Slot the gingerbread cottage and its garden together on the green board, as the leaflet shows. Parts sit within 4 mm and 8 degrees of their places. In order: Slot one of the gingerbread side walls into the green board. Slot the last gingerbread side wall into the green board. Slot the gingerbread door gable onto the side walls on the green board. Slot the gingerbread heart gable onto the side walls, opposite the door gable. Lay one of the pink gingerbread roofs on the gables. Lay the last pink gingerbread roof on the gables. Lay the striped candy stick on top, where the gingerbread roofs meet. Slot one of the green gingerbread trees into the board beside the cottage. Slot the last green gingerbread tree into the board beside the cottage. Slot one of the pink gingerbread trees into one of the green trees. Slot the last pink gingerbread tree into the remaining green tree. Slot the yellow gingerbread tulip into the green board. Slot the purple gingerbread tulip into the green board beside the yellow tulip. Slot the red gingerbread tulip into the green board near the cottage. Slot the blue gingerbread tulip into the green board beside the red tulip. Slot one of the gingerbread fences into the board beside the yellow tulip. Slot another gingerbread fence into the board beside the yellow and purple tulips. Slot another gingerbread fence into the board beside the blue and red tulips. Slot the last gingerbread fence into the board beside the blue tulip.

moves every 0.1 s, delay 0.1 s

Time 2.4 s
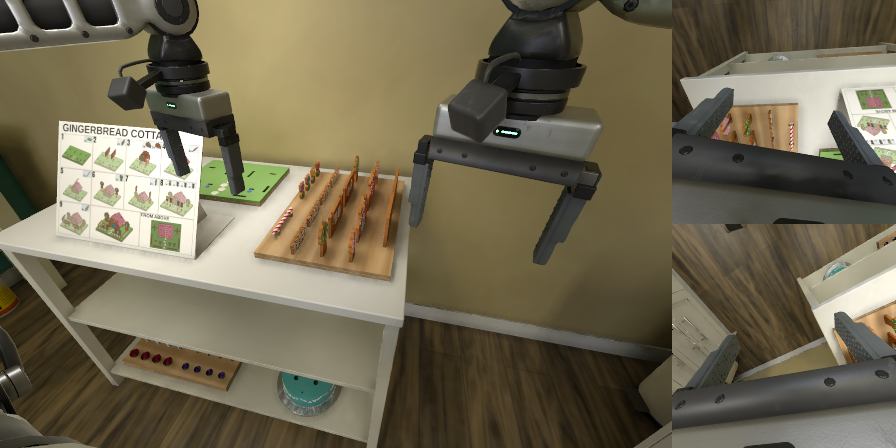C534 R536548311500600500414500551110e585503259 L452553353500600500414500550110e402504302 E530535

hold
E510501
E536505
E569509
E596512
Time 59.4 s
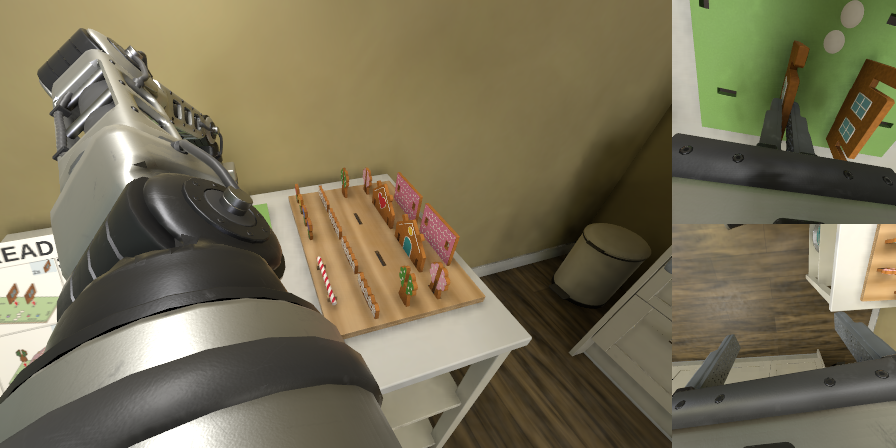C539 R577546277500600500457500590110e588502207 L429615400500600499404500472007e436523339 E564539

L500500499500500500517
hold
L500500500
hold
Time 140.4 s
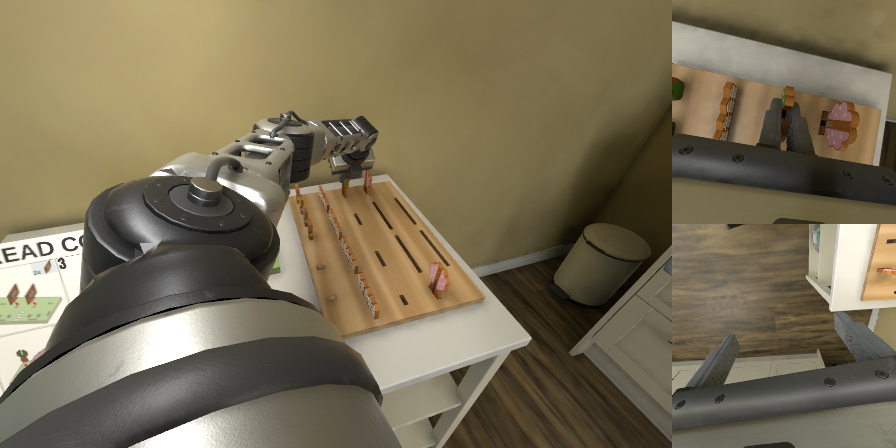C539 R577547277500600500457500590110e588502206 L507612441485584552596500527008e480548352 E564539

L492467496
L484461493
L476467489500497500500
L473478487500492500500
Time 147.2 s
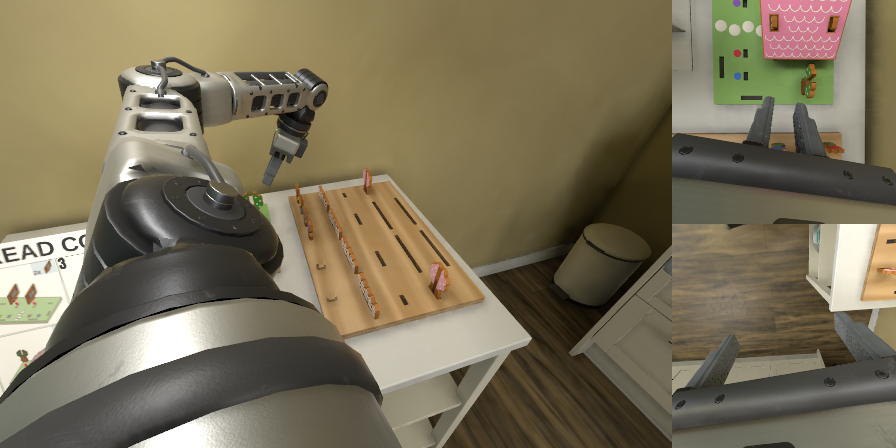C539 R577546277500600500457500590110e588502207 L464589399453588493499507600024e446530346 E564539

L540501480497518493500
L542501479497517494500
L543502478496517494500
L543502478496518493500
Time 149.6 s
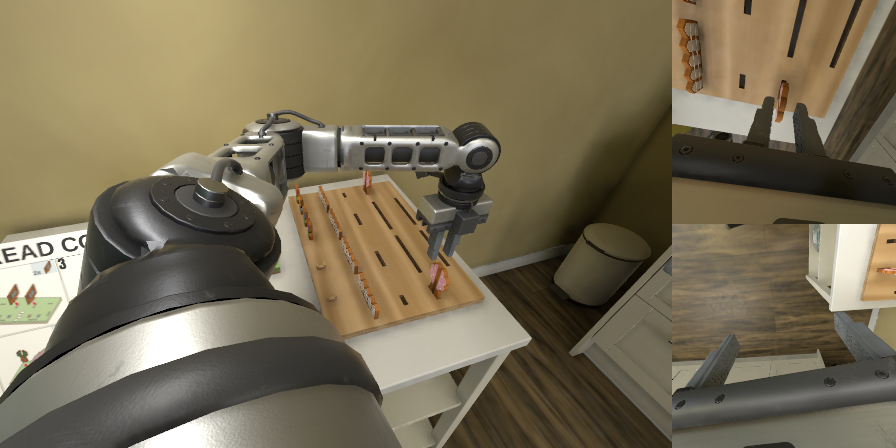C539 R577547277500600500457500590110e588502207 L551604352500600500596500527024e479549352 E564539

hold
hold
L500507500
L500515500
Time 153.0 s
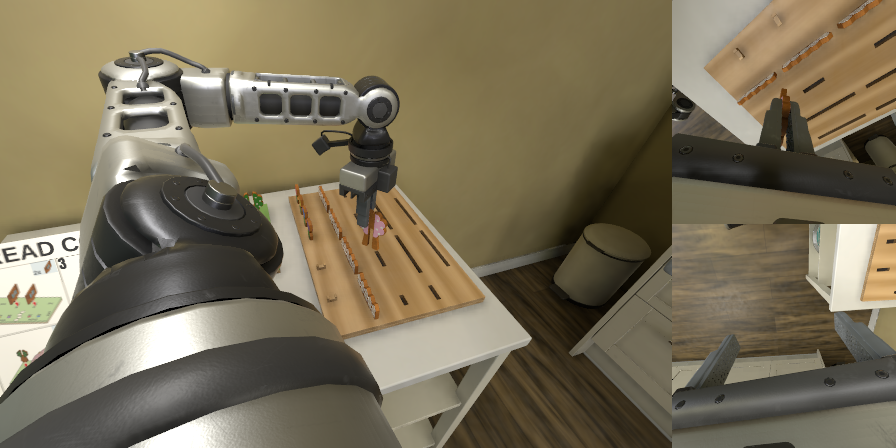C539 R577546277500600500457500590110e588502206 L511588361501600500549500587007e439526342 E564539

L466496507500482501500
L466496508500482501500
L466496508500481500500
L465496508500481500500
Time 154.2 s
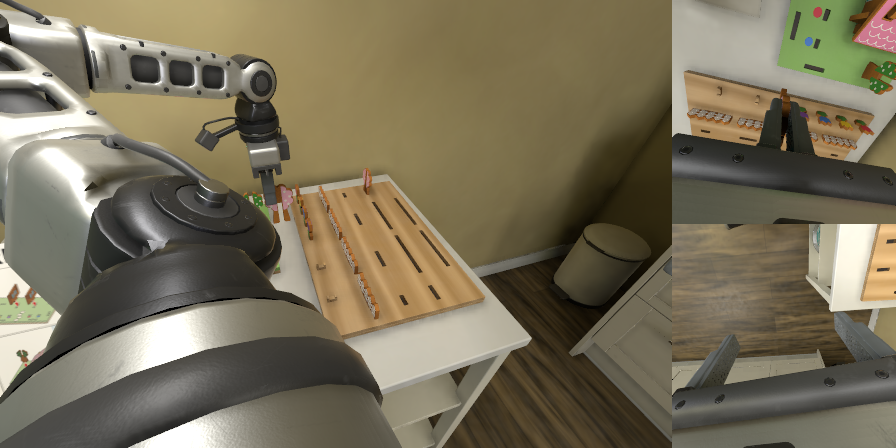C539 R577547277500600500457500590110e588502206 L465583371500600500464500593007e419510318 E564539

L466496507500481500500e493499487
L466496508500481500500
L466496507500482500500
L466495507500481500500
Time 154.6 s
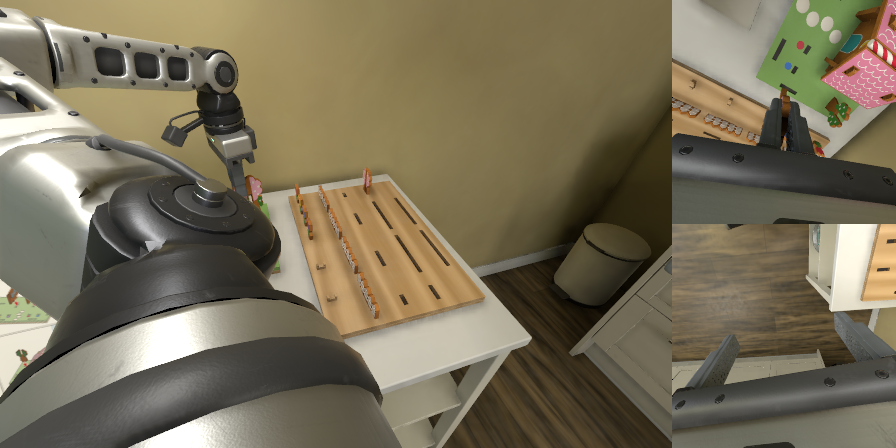C539 R577546277500600500457500590110e588501206 L450581375500600500438500579007e416509312 E564539

L466496508500481500500
L466496508500481501500
L466496507500481501500
L466496507500481500500
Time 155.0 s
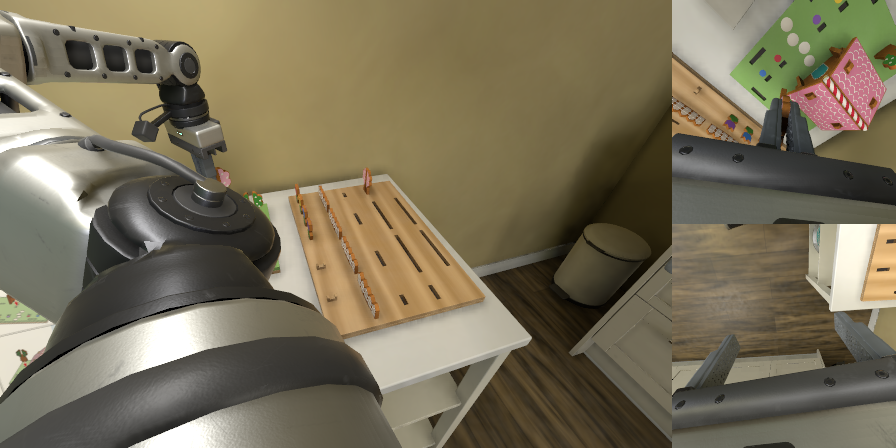C539 R577546277500600500457500590110e588502206 L435579378500600500418500558007e415509310 E564539

L466496507500481500500
L466496508500482501500
L467496508500481501500
L467496508501481500500
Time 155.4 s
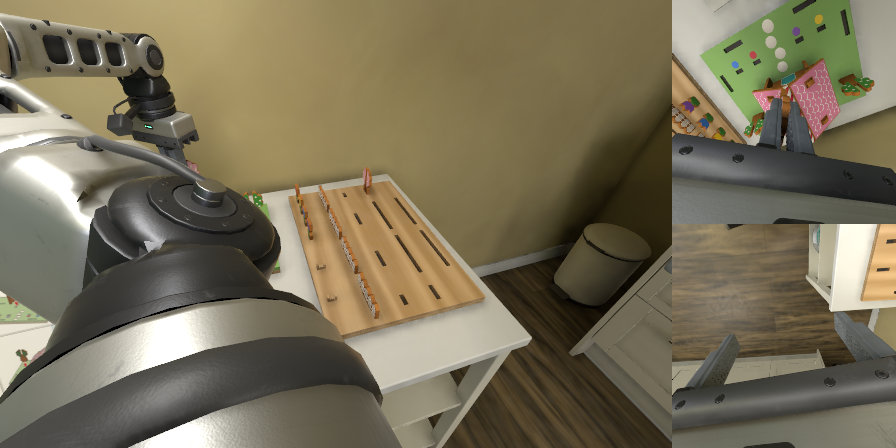C539 R577546277500600500457500590110e588502207 L420577381500600500405500532007e415509311 E564539

L469496507501481500500
L472497506500481500500
L476499505500482501500
L480500504500482501500
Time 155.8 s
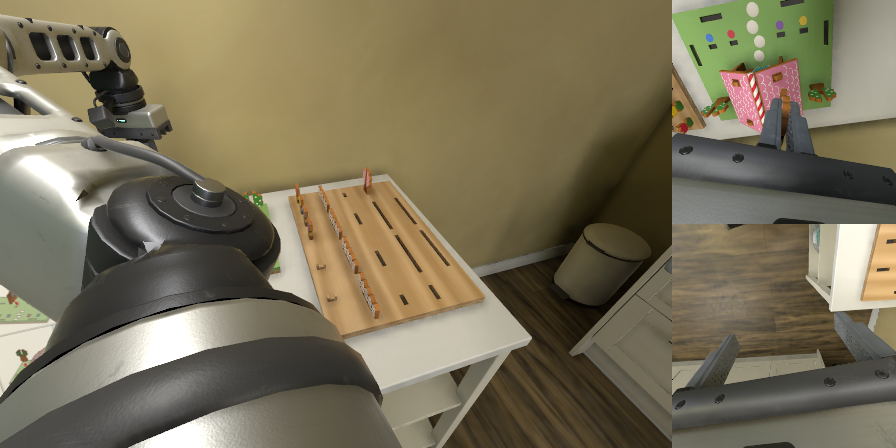C539 R577546277500600500457500590110e588502207 L407576384500600500400500503007e416511314 E564539

L483500504500481500500
L484501504500482500500
L480505505500488500500
L475509506500493500500
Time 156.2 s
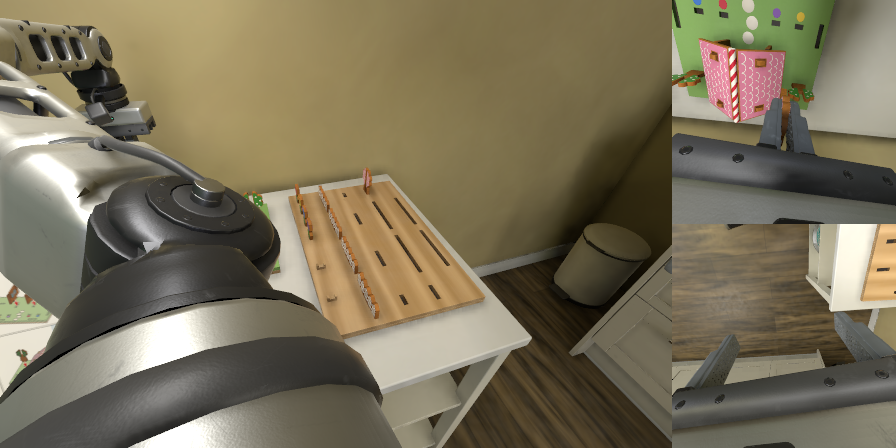C539 R577546277500600500457500590110e588502207 L399576386500600500403500476007e417514318 E564539

L476518505
L480525504
L488523503
L496517502
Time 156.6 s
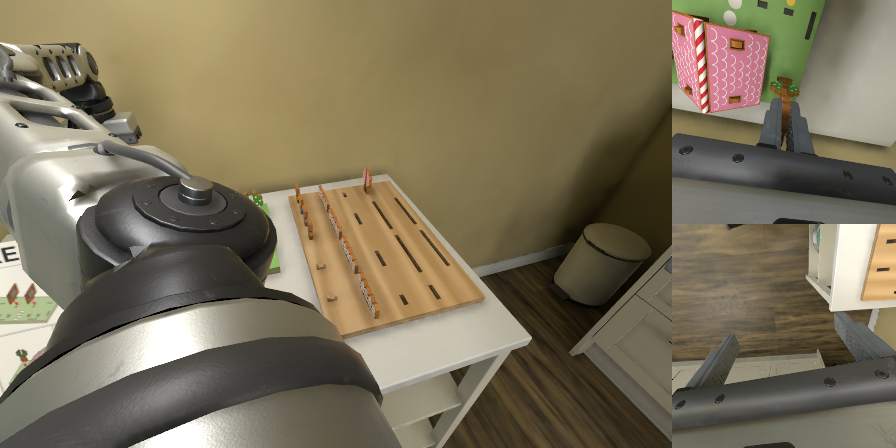C539 R577546277500600500457500590110e588502206 L389585388500600500404500472007e419523323 E564539

L500509500
L500504500
hold
L500501500
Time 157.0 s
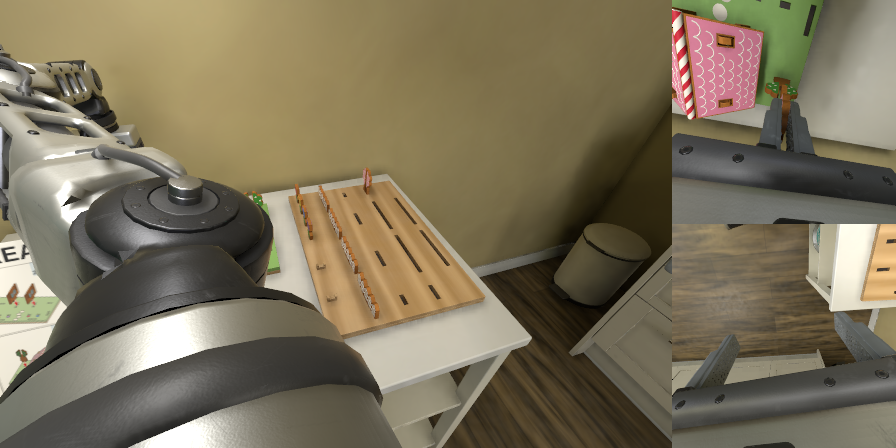C539 R577546277500600500457500590110e588502207 L389589388500600500404500472007e419524324 E564539

hold
hold
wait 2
L501501500500499500500
L501502501
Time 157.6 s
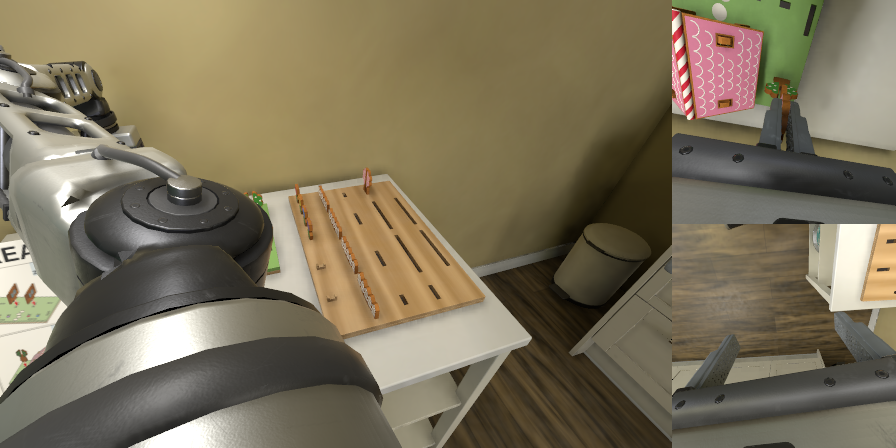C539 R577546277500600500457500590110e588502207 L389589388500600500404500472007e419524323 E564539

L500504501
L500505500
L500505500
L500505500
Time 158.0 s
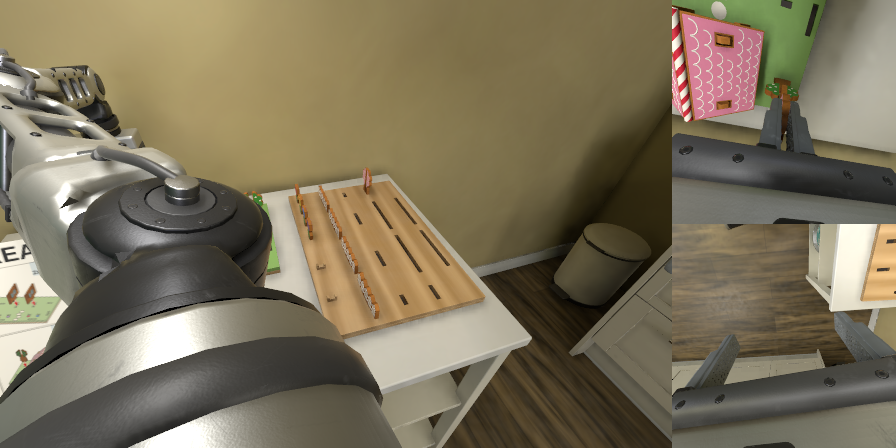C539 R577546277500600500457500590110e588502207 L389591388500600500404500471007e419525324 E564539

L500506500
L500506500
L500505500
L500505500
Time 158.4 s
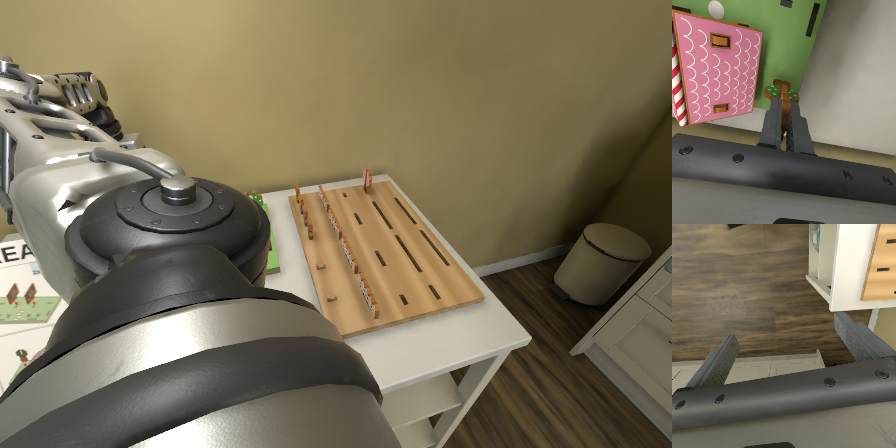C539 R577546277500600500457500590110e588502207 L389593388500600500404500471007e419526324 E564539

L500505500
L500505500
L500505500
L500505500
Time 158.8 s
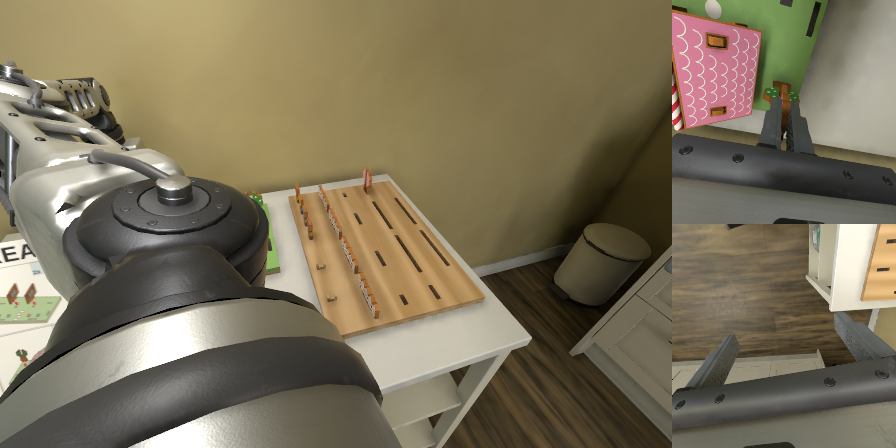C539 R577546277500600500457500590110e588502207 L389596388500600500404500471007e419528324 E564539

L500506500
L500506500
L500505500
L500505500
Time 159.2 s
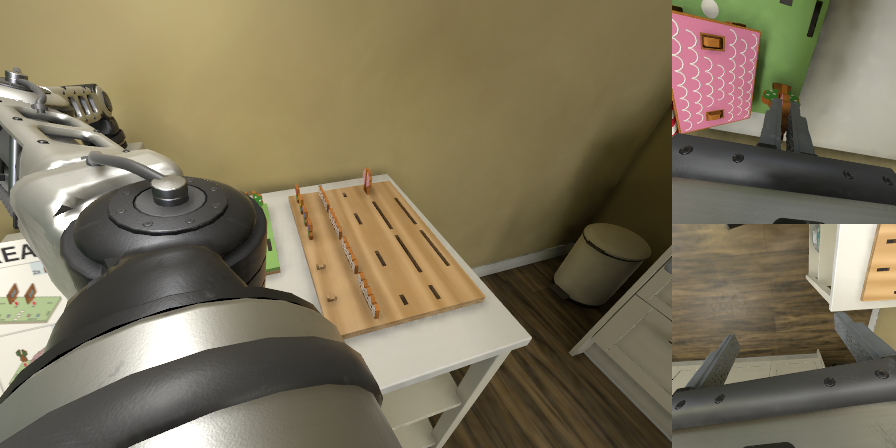C539 R577546277500600500457500590110e588502206 L389598388500600500404500471007e419529324 E564539

L500505500
L500505500
L500508500
L500510500
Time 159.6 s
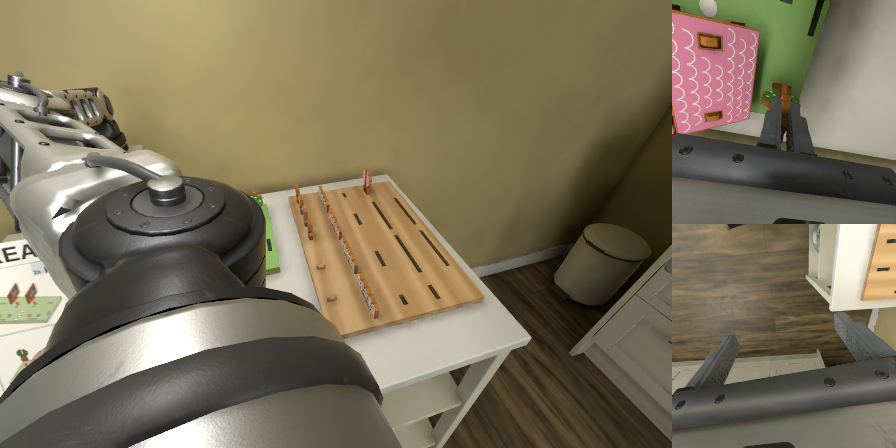C539 R576546277500600500457500590110e588502207 L388599389500600501404500471007e419530325 E564539

L500501500499500500500
hold
hold
hold
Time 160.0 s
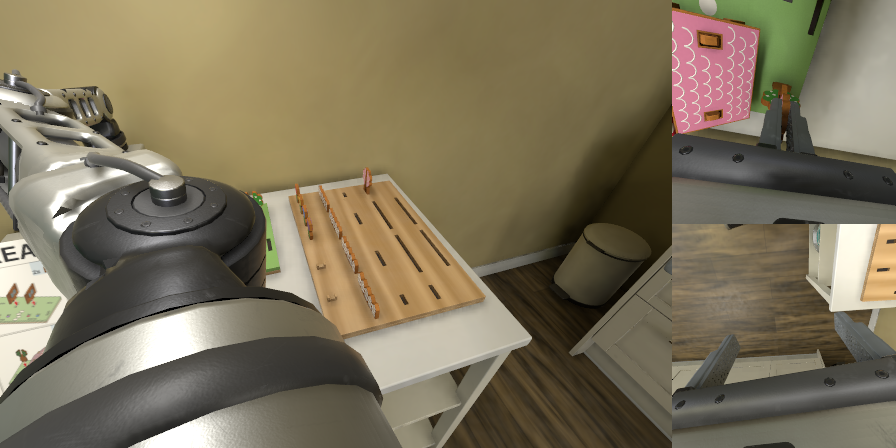C539 R577546277500600500457500590110e588502207 L389599389500600501404500471007e419529324 E564539

hold
hold
L501501500
L501500500498501499500
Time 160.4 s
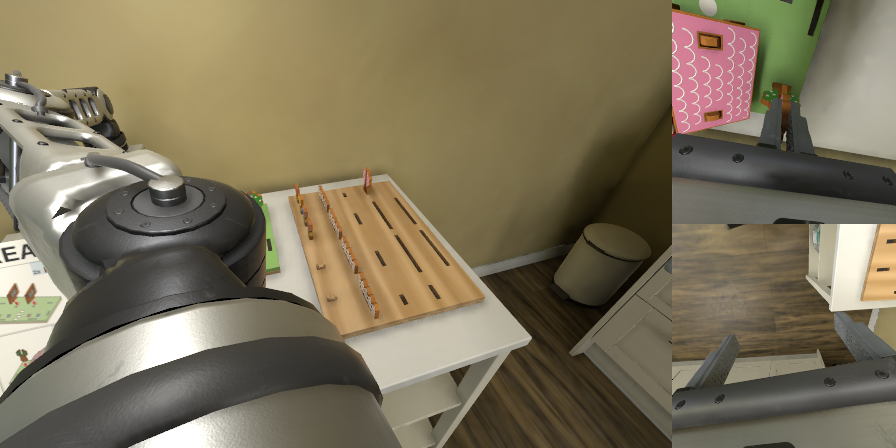C539 R577546277500600500457500590110e588502207 L389599389499600501404500471007e419529324 E564539

L501501500
L501503500
L501505500
L501508500499500499500
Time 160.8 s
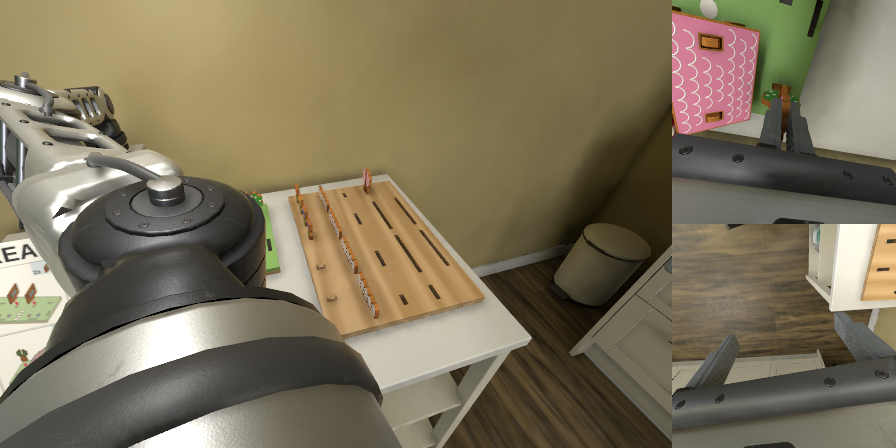C539 R576546277500600500457500590110e588502207 L389599389500600500404500472007e420530326 E564539

L501510500
L501512500
L501515499
L500502501499500500500
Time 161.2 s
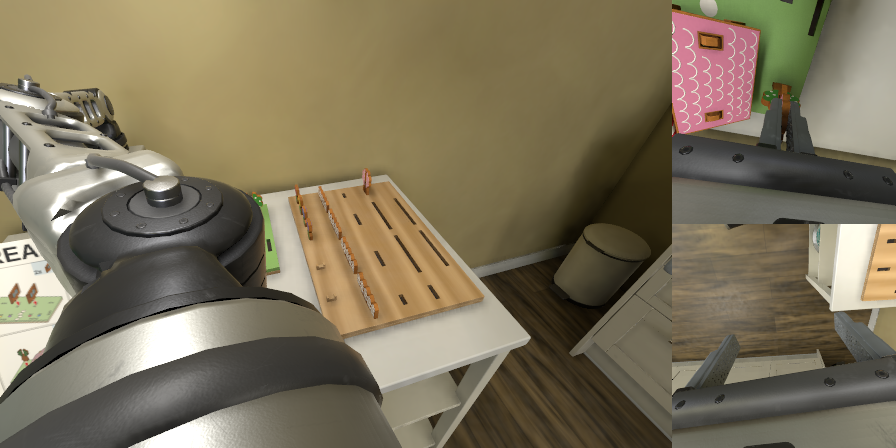C538 R576547277500600500457500590110e587502207 L388599390500600501404500472008e419531326 E564539

L500502501
L500502500499500499500
hold
hold
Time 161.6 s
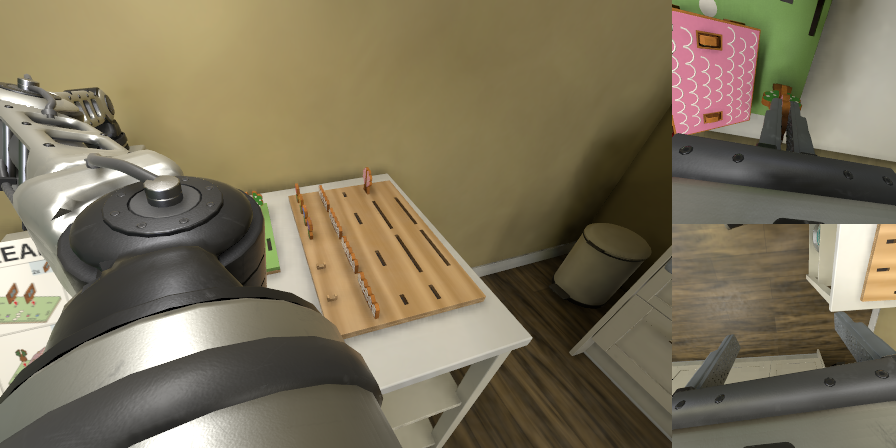C539 R576546277500600500457500590110e588501207 L389599389501600500404500472007e420531326 E564539

hold
L500500499
L501499498501500501500
L501499499503500502500
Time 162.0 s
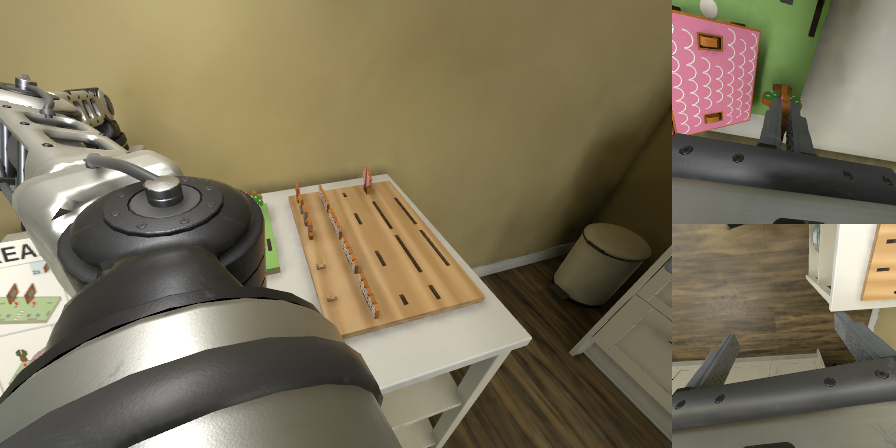C539 R577546277500600500457500590110e588501207 L389599388500600500404500472007e419530324 E564539

L500501499
L500504500501500500500
L501506500
L500505500
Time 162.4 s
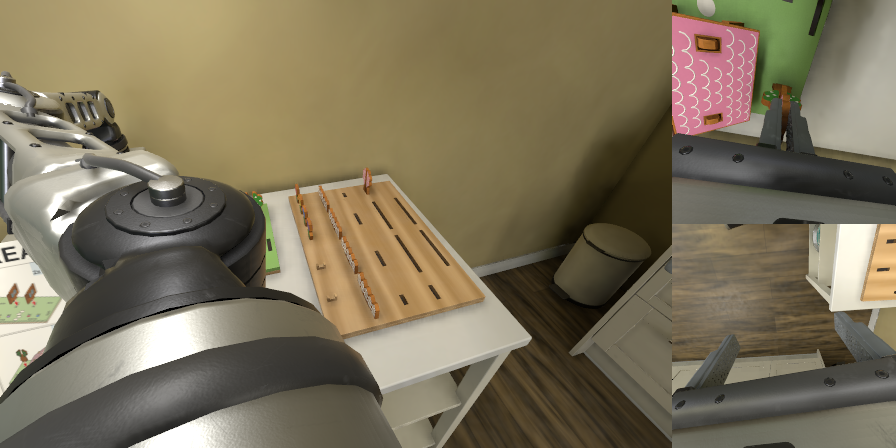C539 R577546277500600500457500590110e588502206 L389601388499600502404500472007e418530322 E564539

L500505500
L500505500
L500505500
L500505500
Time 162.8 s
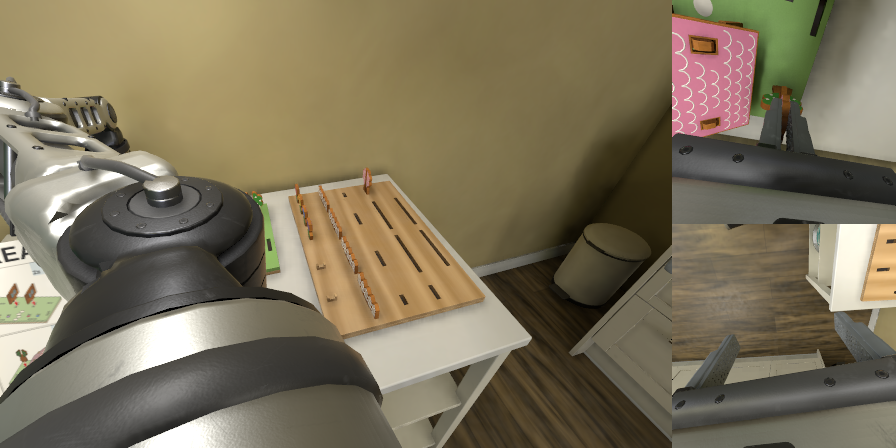C539 R577546277500600500457500590110e588502207 L389603388499600502404500472007e418531323 E564539

L500505500
L500505500
L500507500
L500509500
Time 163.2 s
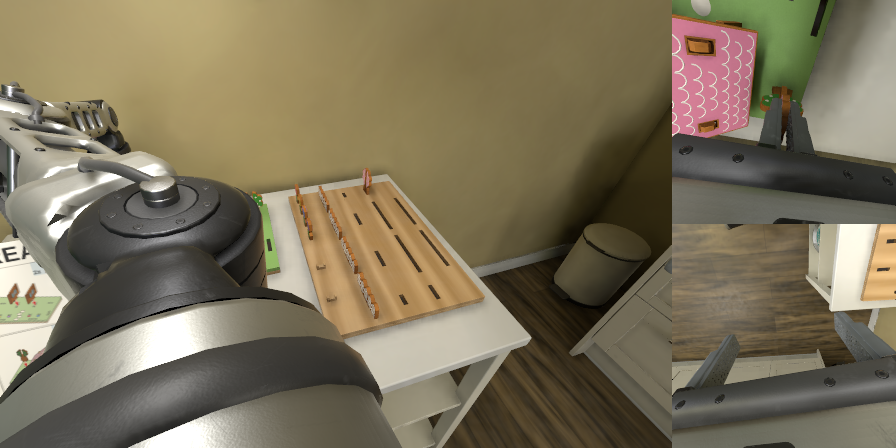C539 R576546277500600500457500590110e588502207 L389604389499600503404500472007e418532323 E564539

L500511500
L500514500
L499502501499500500500
hold
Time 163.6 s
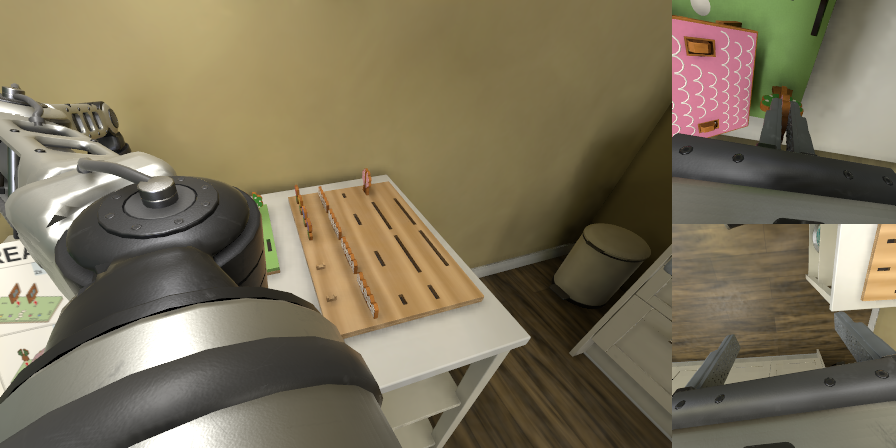C539 R577546277500600500457500590110e588502207 L389604389499600503404500472007e418532323 E564539

hold
hold
hold
hold
L501502499
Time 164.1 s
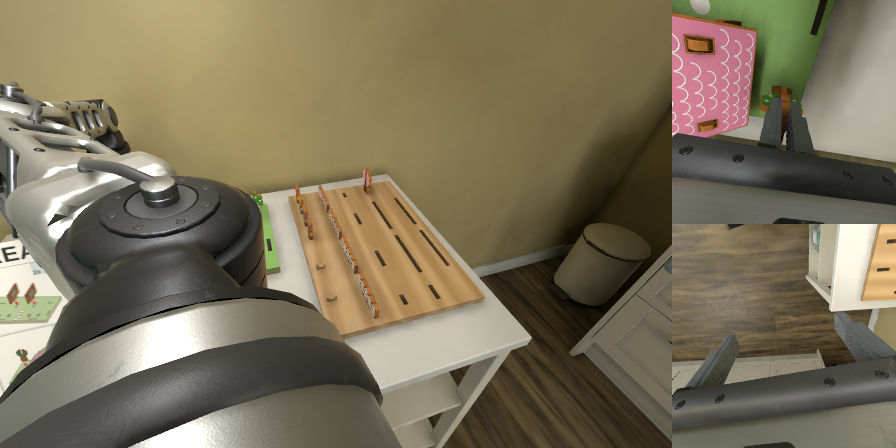C539 R576546277500600500457500590110e588502207 L389604389499600503404500472007e418532323 E564539

L501501499
L501501500500500499500
L501502500
L501505500
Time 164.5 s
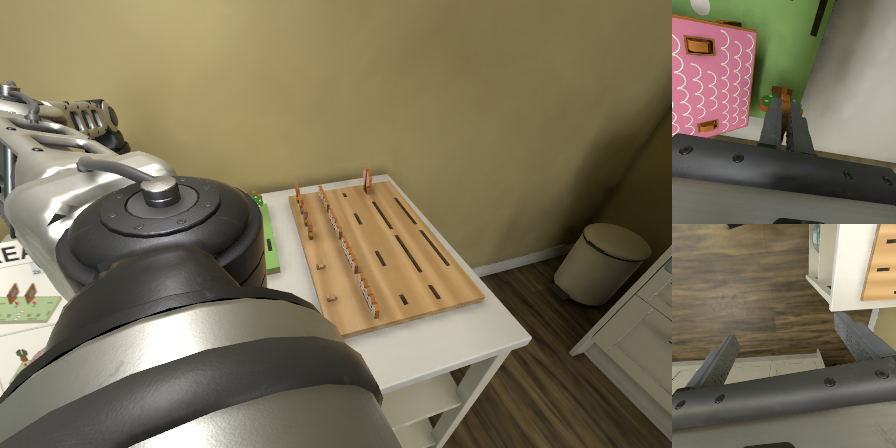C539 R577546277500600500457500590110e588502207 L389604388499600503404500472007e418531322 E564539

L501507500
L501509500
L501511500
L501514500
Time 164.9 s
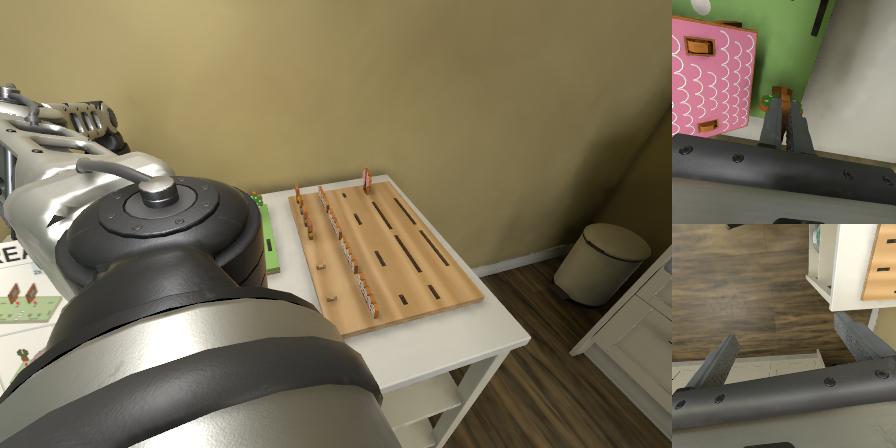C539 R576546277500600500457500590110e587502207 L389604389499600504404500472007e417532323 E564539

L501516500
L500503501
hold
L500492499
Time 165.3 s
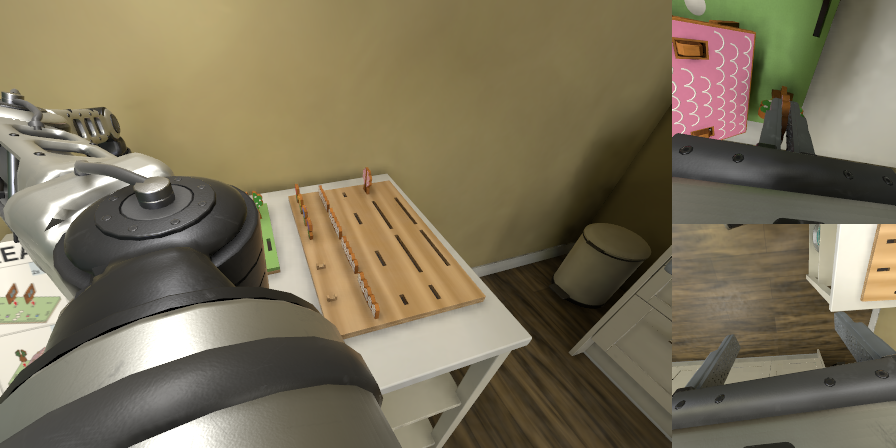C539 R577546277500600500457500590110e588501206 L389605388500600503404500472007e418532322 E564539

hold
hold
hold
hold
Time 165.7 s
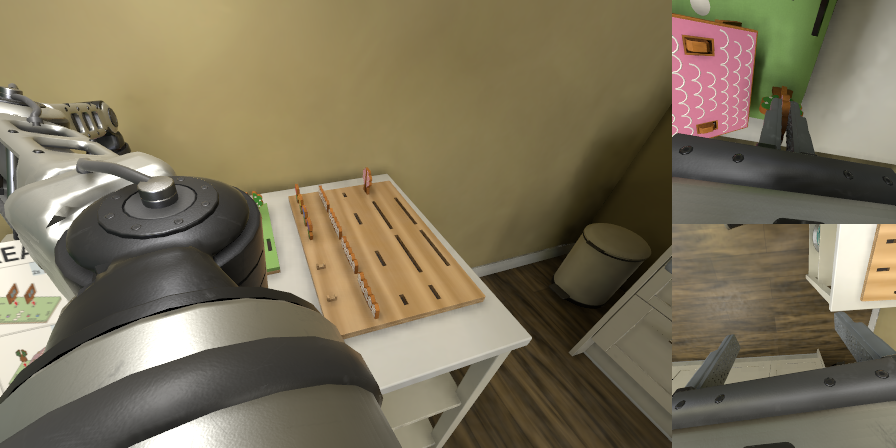C539 R577546277500600500457500590110e588501206 L389604388500600503404500472007e418532323 E564539

L501500499501500500500
L501499498502501501500
L500500498
L500501499
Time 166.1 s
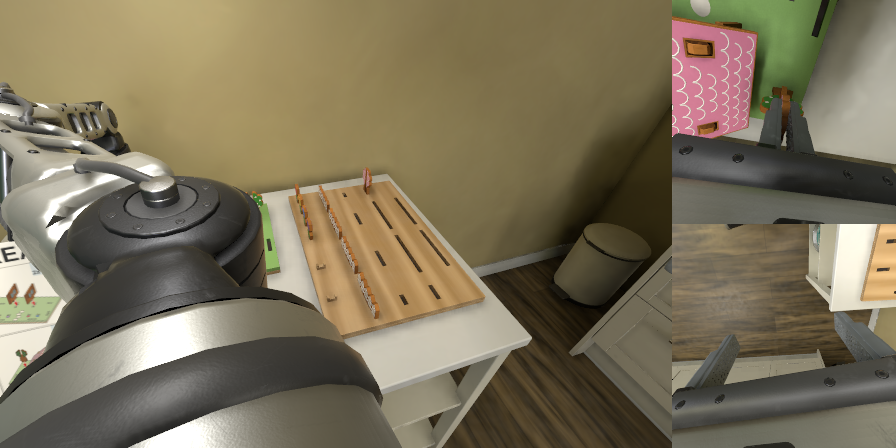C539 R577546277500600500457500590110e588501207 L389604388499600505404500473007e416531320 E564539

L501504500
L501505500
L500505500
L500505500
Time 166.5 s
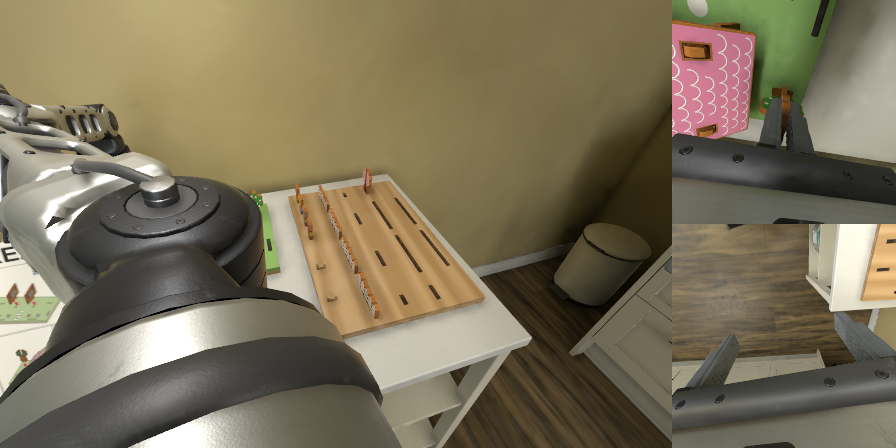C539 R577546277500600500457500590110e588502207 L389606388499600505404500473007e416532321 E564539

L500505500
L500505500
L500505499
L500505499
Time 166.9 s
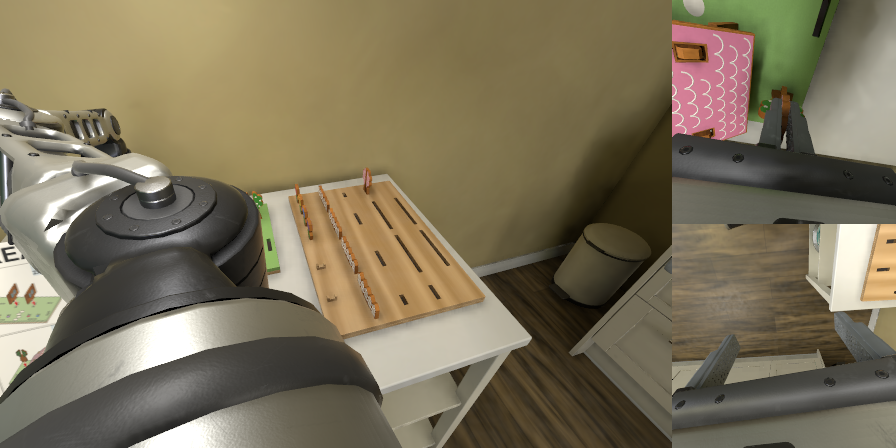C539 R577546277500600500457500590110e588502207 L389608388499600505404500473007e417533321 E564539

L500505499
L500505499
L500505499
L500504499498500499500
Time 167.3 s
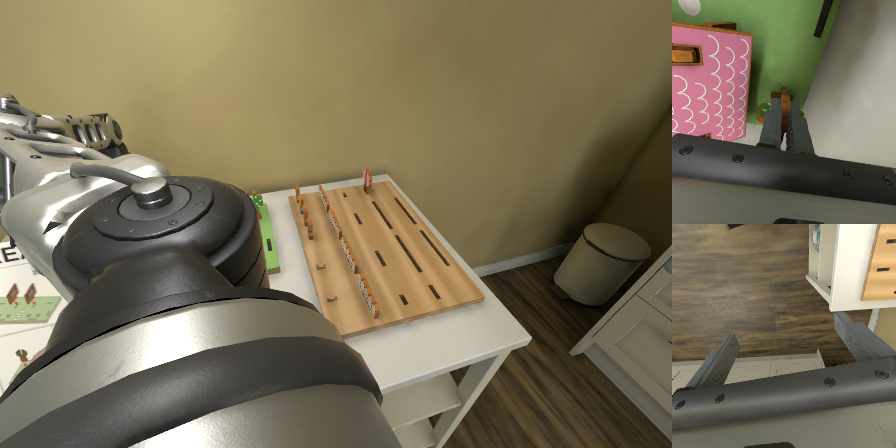C539 R577546277500600500457500590110e588502206 L389610388499600506404500473007e417534321 E564539

L500503499
L501502499499500500500
hold
L501500499
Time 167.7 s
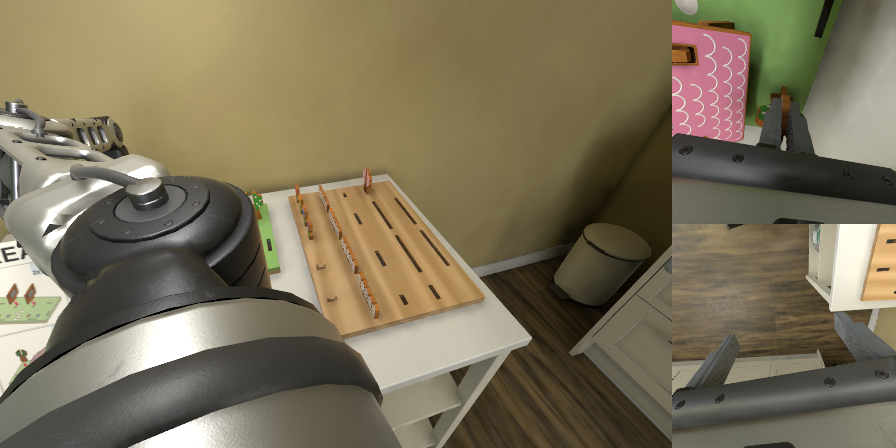C539 R577546277500600500457500590110e588502207 L389611388499600505404500473007e417535322 E564539

L501500499499500500517
hold
hold
hold
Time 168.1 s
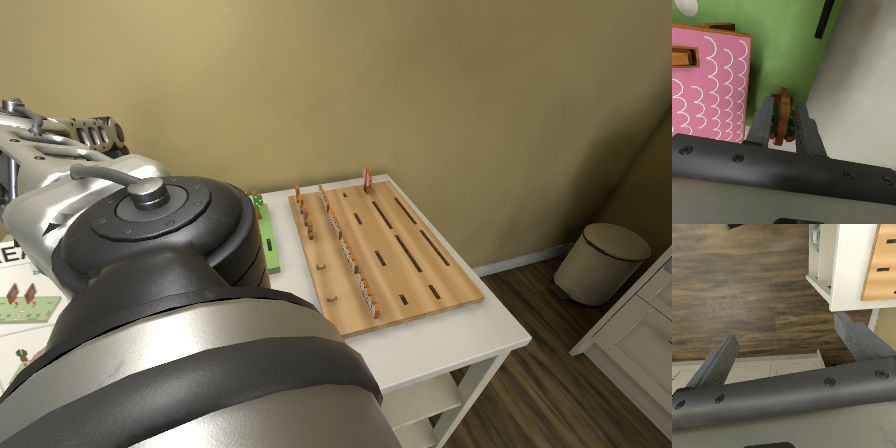C539 R577546277500600500457500590110e588502207 L389611388498600504404500473024e417535322 E564539

L500499500
L500489500
L500477500
L503467501
